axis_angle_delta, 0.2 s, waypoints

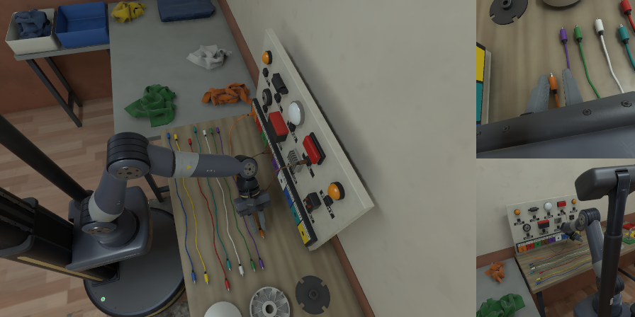R 563 -179 56, 8 -70 -71, -99 -10 -1, 23. Base. Camera 394 -395 925, 17 49 -86, 96 -27 4

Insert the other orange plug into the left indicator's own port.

position: 1.1 -0.4 -2.3; rotation: -0.02 1.00 -0.08 0.1
base: 0.0 0.0 0.0
